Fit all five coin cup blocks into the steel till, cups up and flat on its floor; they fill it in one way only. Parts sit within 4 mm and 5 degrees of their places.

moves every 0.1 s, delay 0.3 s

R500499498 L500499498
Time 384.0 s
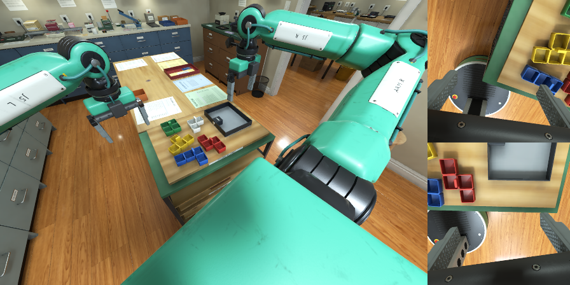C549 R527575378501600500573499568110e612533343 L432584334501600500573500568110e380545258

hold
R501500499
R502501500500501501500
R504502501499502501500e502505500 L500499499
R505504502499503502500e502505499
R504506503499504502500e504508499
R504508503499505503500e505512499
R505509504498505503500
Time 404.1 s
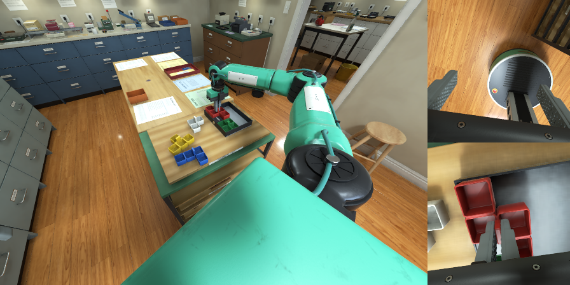C549 R506626421501600500584500554007e582564367 L390584252500600500573500568110e355549168

R501504499
R501504499
R500505499
R500505499
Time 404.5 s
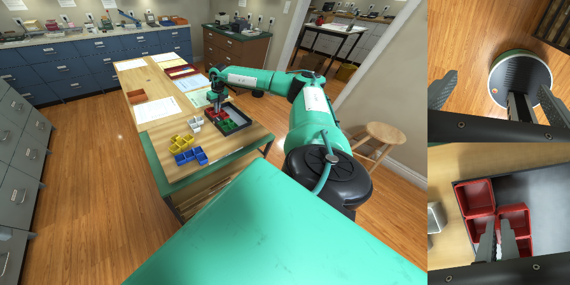C549 R506628421501600500584500554007e582565367 L390584252500600500573500568110e355549168

R500505498
hold
hold
R501501499
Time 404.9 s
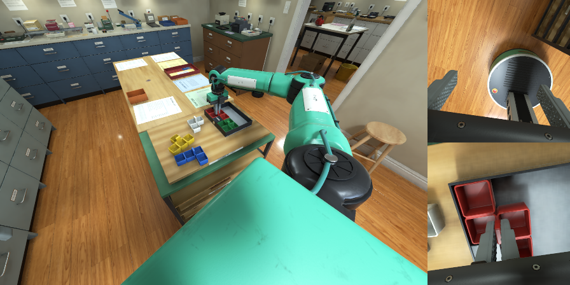C549 R506630421501600500584500554007e582565367 L390584252500600500573500568110e355549168

hold
R500499499500500500500
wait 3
R501499499500500500513
hold
hold
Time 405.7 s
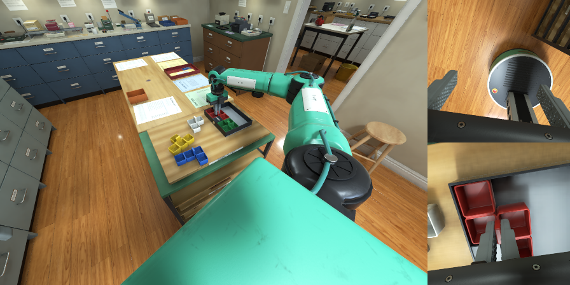C549 R506631421501600500584499554007e581565368 L390584252500600500573500568110e355549168

hold
R500498499500500500506
R500492499500500501500
R500482499501500501514
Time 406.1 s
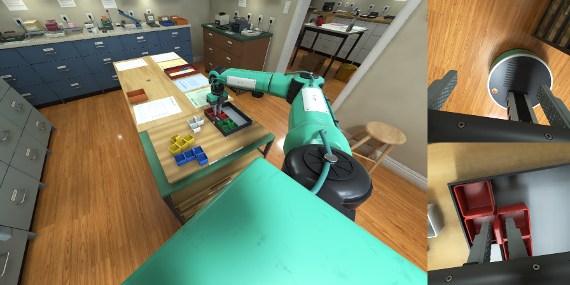C549 R506631421501600499584499554020e581565368 L390584252500600500573500568110e355549168

R498474498
R493471495
R483478491500501500500
R471489486
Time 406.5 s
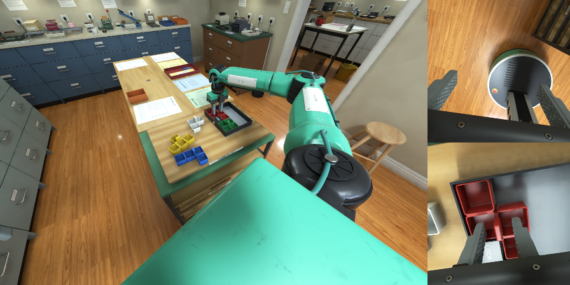C549 R506626421500600500584500554040e582564367 L390584252500600500573500568110e355549168

R461498482
R456500479
R455502479499501500500
R458504480
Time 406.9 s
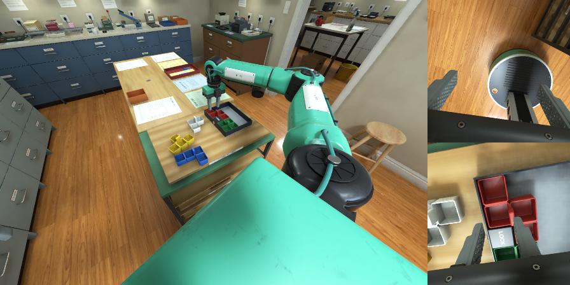C549 R497619417500600500584500554040e576563370 L390584252500600500573500568110e355549168

R467505484e474500506
R478504489e481499504
R488501494
hold
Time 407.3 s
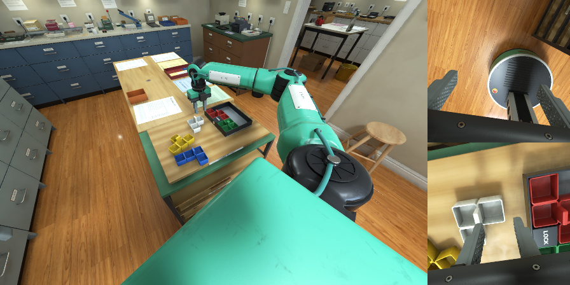C549 R479621409501600499585500553040e564564373 L390584252500600500573500568110e355549168

hold
hold
hold
R501506499500501500500
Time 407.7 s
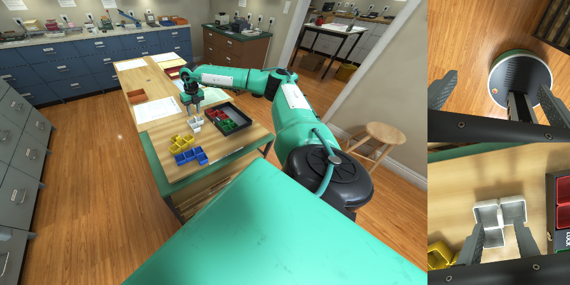C549 R475622407501600500585500553040e562564374 L390584252500600500573500568110e355549168

R502513500
R502518500
R502518500501501500488
R501515499
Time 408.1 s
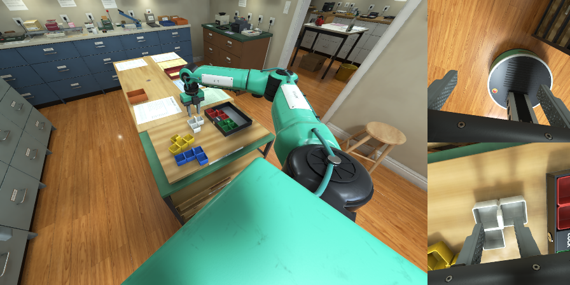C549 R475624408500600499585500552040e562565374 L390584252500600500573500568110e355549168

R501510499
hold
hold
R500499499
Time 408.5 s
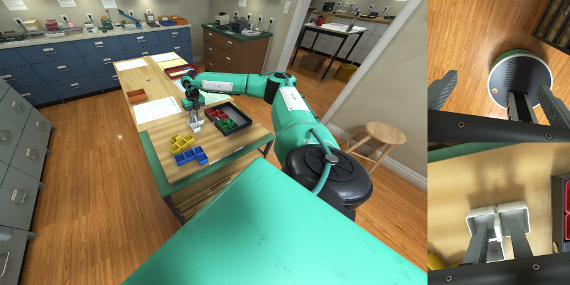C549 R475631408501600500586499551028e562568373 L390584252500600500573500568110e355549168

R500499499500500500472
hold
hold
hold
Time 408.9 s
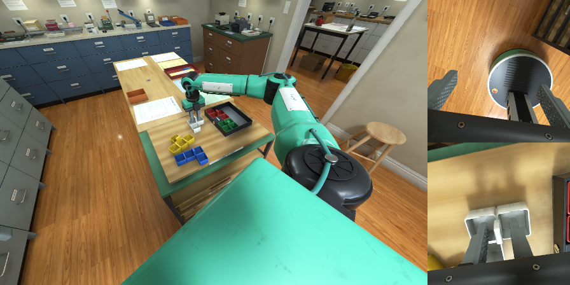C549 R475632408501600500586499551015e562568373 L390584252500600500573500568110e355549168

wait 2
R500487499
R500474499
R501463499
R503460499500502500500
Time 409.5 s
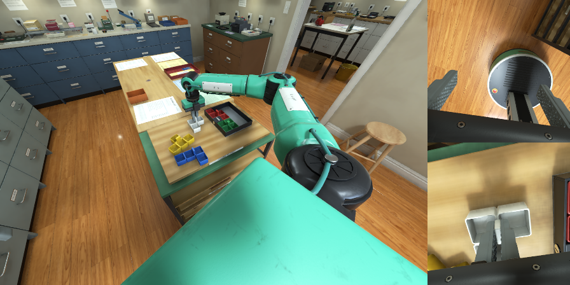C549 R475630408501600500586499551007e562567373 L390584252500600500573500568110e355549168

R507469499500509500500
R513482499500517500500
R521493499499527500500
R527497498499535500500
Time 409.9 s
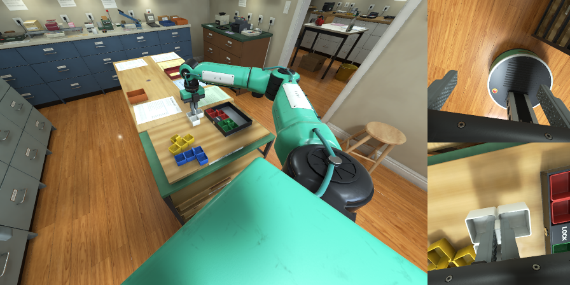C549 R476616408500600500588499547007e563563373 L390584252500600500573500568110e355549168

R530499498499539500500
R531499498500540500500
R531499498500541499500
R531499498500541499500e523495492
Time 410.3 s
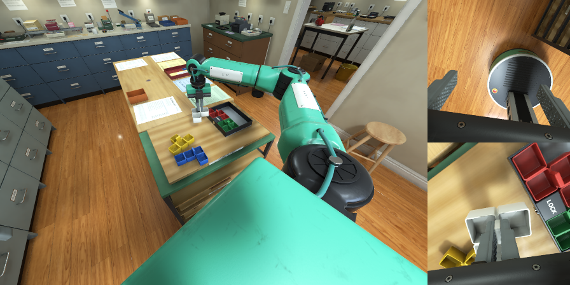C549 R486614407500600500600500502007e572562371 L390584252500600500573500568110e355549168

R530499498499540500500
R530498498499541500500
R531498498500541500500
R531499499500541500500
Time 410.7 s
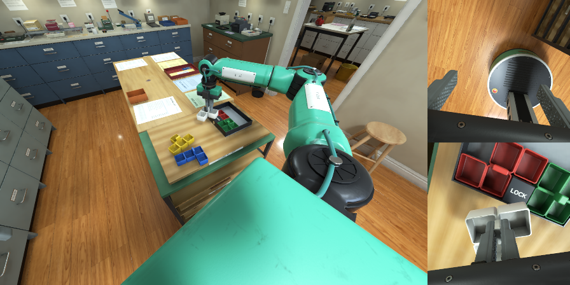C549 R499614407500600500584500446007e583561367 L390583252501600500573500568110e355549168

R531499498500541500500
R530499498499541499500
R530498498500540499500
R530498498500540500500
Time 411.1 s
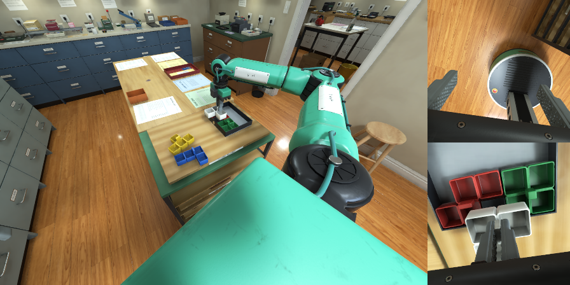C549 R512614407500600500540500408007e594561362 L390583252500600500573500568110e355549168

R531499498500541500500
R531499498500541500500
R530499498500541499500
R529498498500540500500
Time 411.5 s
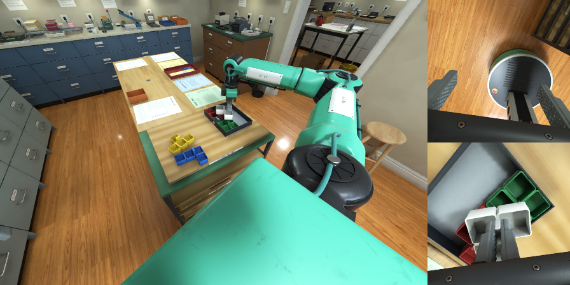C549 R524614406500600500482500402007e603560356 L390583252500600500573500568110e355549168

R527499498500537500500
R525500498500533500500
R518506498500524500500
R510512499500514500500
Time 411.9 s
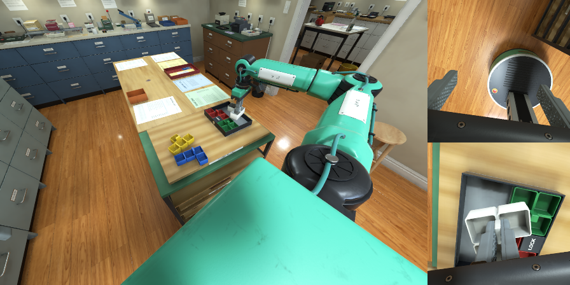C549 R536614406500600500431500427007e611559349 L390583252500600500573500568110e354549168

R504514499500506499500
R501512499
R500507499500500500500
hold
